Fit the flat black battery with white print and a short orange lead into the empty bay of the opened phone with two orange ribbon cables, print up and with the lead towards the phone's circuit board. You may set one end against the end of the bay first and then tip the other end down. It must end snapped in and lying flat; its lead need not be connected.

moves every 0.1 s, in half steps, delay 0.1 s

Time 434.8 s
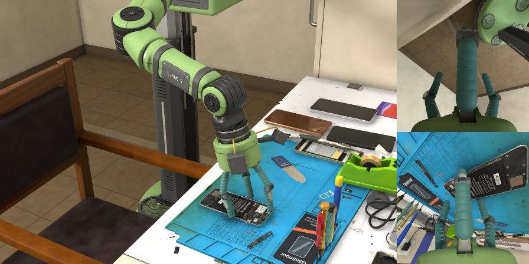C528 R519656463520597485420525554074e463586523 L600611697500600500447500415102e568584751

R477490516500500500460
R474498520500500500460
R476502518500500500460
R481508514502500500460
R489512509
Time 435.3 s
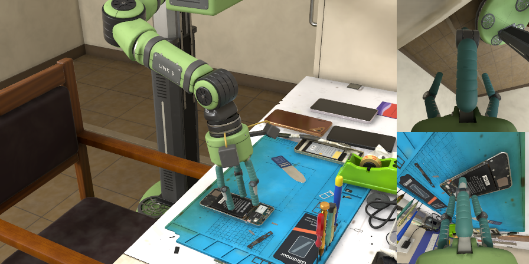C528 R514655466520597485420525554030e457580524 L600611697500600500447500415102e568584751

R496514504
R498518502
R500520500
R500522500
R500530500
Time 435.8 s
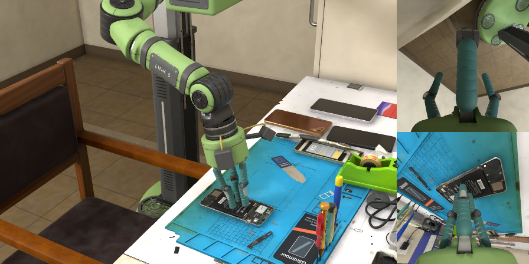C528 R514657467521597485420525554016e457581524 L600611698500600500447500415102e568584751

R500534500
R500534500
R500534500
hold
hold
R500512500
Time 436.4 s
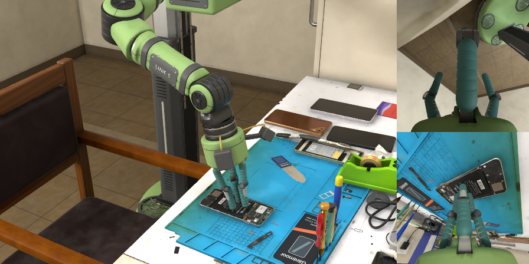C528 R514657467521597485420526554016e457581524 L600612698500600500447500415102e568584751

R500490500
R498468500
R496444502500500500540
R491416507498500500540
R485406513498500500540
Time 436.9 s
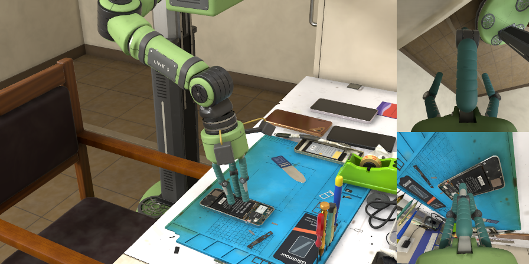C528 R513652467520597486420525555028e456578524 L600611697500600500447500415102e568584751

R479404514500500500540
R475412516502500500536
R475428516
R477446516
R485470511
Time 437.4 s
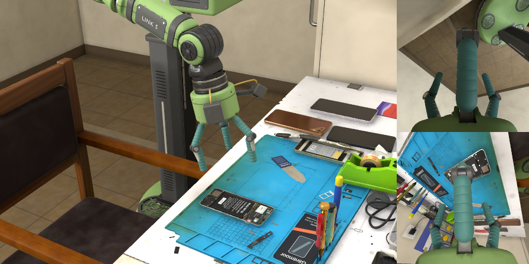C528 R508632470520597486420525554096e450555526 L600611697500600500447500415102e568584751

hold
hold
hold
hold
hold
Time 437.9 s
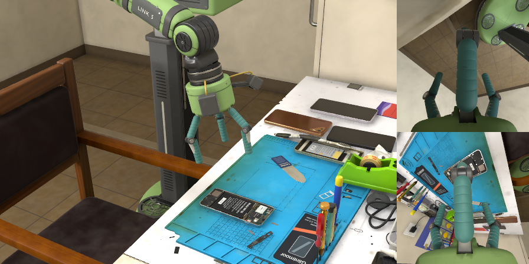C528 R507631471520597486420525555096e450553527 L600611697500600500447500415102e568584751

hold
hold
hold
hold
hold
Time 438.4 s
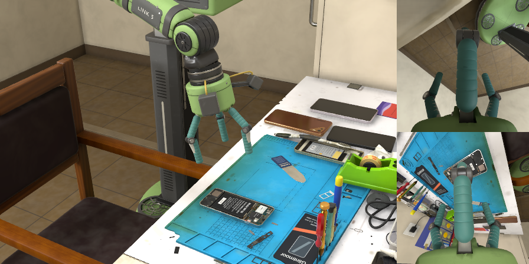C528 R507631471520597486420525554096e450553527 L600611697500600500447500415102e568584751

hold
hold
hold
hold
hold
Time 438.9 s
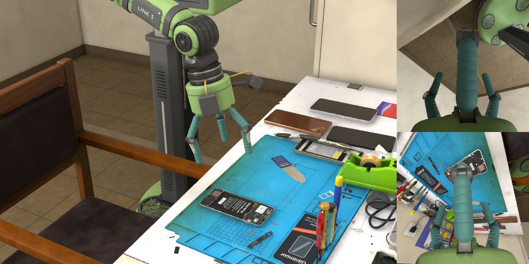C528 R507631471520597486420525554096e450553527 L600611697500600500447500415102e568584751

done
